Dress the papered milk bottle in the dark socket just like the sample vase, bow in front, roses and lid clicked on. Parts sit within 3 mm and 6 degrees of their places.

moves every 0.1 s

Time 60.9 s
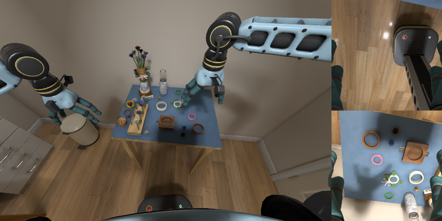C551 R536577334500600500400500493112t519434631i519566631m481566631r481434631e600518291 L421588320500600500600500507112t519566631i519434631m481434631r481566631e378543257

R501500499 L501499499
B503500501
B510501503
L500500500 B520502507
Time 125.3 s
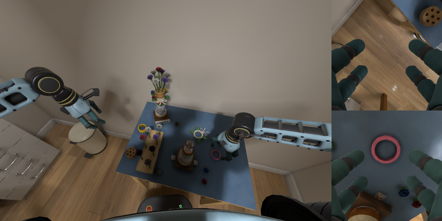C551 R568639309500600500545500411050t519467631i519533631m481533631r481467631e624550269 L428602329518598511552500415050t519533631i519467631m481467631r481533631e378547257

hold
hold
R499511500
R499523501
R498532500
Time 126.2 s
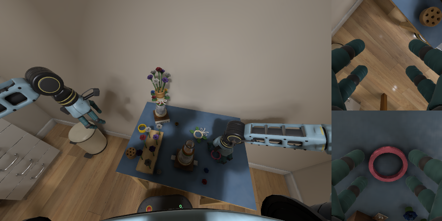C551 R568653309500600500545500411050t519467631i519533631m481533631r481467631e620554275 L428602329518598511552500415050t519533631i519467631m481467631r481533631e378547257

hold
hold
hold
Rt500505500i500495500m500495500r500505500
hold
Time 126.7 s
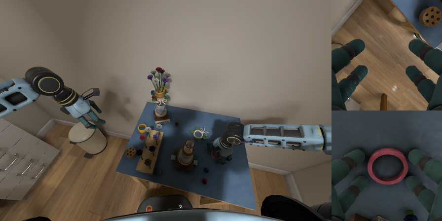C551 R568654309500600500545500411049t519468631i519532631m481533631r481468631e620555275 L428602329518598511552500415050t519533631i519467631m481467631r481533631e378547257

hold
Rt500505500i500495500m500495500r500505500
Rm500495500
Rt500505500i500496500r500505500
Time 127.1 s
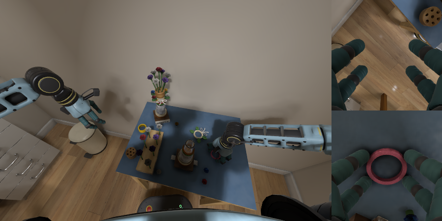C551 R568654309500600500545500411038t519473631i519527631m481528631r481473631e620555276 L428602329518598511552500415050t519533631i519467631m481467631r481533631e378547257

Rt500504500i500496500m500495500r500505500
Rt500505500i500501500m500495500r500499500
Rt500501500i500497500m500497500r500503500
Rt500505499i500490498m500491498r500510498
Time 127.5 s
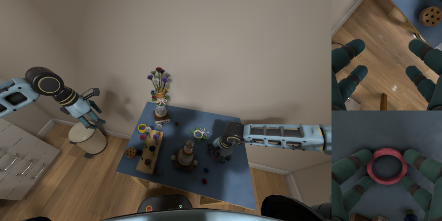C551 R568654309500600500545500411036t519475631i519527631m481526631r481474631e620555275 L428602329519598511552500415050t519533631i519467631m481467631r481533631e378547257

Rt500509497i500483495m500485495r500516495
Rt500511497i500483495m500483495r500517495
Rm500485495
Rt499509497
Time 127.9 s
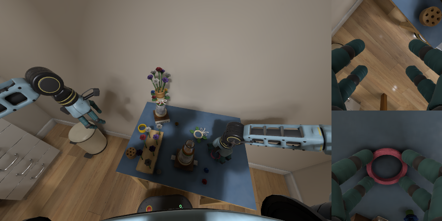C551 R568654309500600500545500411032t519477630i519525631m481523630r481476631e620555275 L428602329518598511552500415050t519533631i519467631m481467631r481533631e378547257

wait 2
R499487500
R495473501500502500500
R487457504500504500500
R478449507500507499500
